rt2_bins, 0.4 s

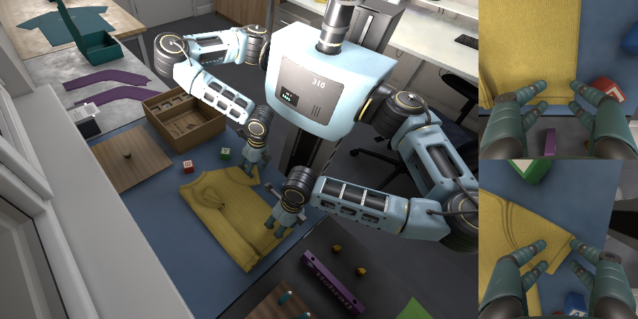R 261 -39 27, 0 0 -100, -99 11 0, 33, tips 18 -25 131, 19 24 131, -19 25 131, -19 -24 131. L 359 161 26, 0 -1 -100, -99 12 0, 33, tips 19 24 131, 19 -24 131, -19 -24 131, -19 24 131. Base. Camera 690 259 716, -48 -41 -78, -69 73 4

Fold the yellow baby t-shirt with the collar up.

0 128 128 121 128 128 128 179 128 128 128 128 128 128 128 128 128 128 128 128 129 128 121 128 128 128 182 128 128 128 128 128 128 128 128 128 128 128 128 128 128 128
